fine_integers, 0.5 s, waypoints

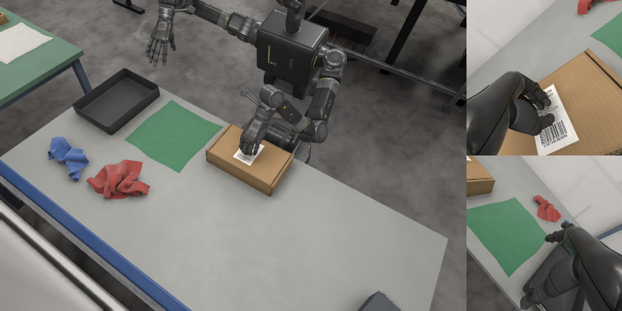R 466 -373 1071, 7 4 -100, 94 32 8, 96, tips 20 -13 123, 22 109 123, 4 154 102, -17 145 97, -38 123 85. L 604 111 938, 2 -4 -100, -100 -1 -2, 13, tips 15 -33 124, 21 -61 125, 4 -61 126, -12 -61 122, -28 -63 109. Base. Camera 1268 446 1883, -51 -30 -80, -54 84 3
46581,-37311,107116,18063,25196,1131,9600,2006,-1281,12291,2158,10855,12313,439,15358,10171,-1735,14503,9681,-3816,12305,8516,60370,11139,93781,22227,-22028,709,1340,1522,-3279,12449,2068,-6093,12542,412,-6146,12583,-1249,-6127,12163,-2770,-6322,10923,0,0,0

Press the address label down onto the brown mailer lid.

46528,-37261,107171,18067,25184,1183,9600,1993,-1233,12339,2164,11004,12194,432,15370,10156,-1740,14490,9696,-3812,12307,8512,60398,11097,92776,22234,-21990,728,1365,1532,-3247,12457,2069,-6028,12484,417,-6008,12545,-1253,-6185,12166,-2797,-6295,10921,-7,-18,0
